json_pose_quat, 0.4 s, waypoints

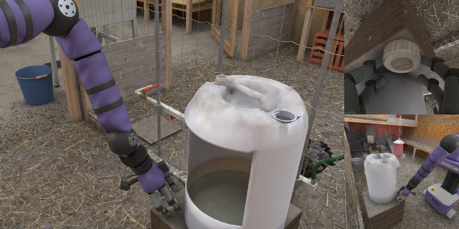R 591 -92 383, 40 -27 -87, 56 83 0, 59, tips 18 -37 147, 18 38 147, -18 36 147, -18 -36 146. Camera 123 -613 1057, 59 65 -49, 74 -67 0
{"arm": {"position": [0.591, -0.092, 0.383], "rotation": [0.239, 0.282, 0.926, -0.072], "gripper": 0.059, "thumb": [0.018, -0.037, 0.147], "index": [0.018, 0.038, 0.147], "middle": [-0.018, 0.036, 0.147], "ring": [-0.018, -0.036, 0.146]}}

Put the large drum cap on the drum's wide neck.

{"arm": {"position": [0.591, -0.094, 0.382], "gripper": 0.039, "thumb": [0.018, -0.016, 0.141], "index": [0.018, 0.007, 0.138], "middle": [-0.018, 0.009, 0.140], "ring": [-0.018, -0.009, 0.140]}}
